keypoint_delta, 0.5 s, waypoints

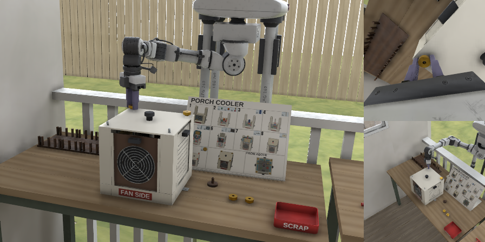R -175 397 1510, 0 100 0, 64 0 -77, 29. Base. Camera 658, 1 29 96, 100 -3 0

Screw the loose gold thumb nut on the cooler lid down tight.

R500500500534500505466500495 B500500500
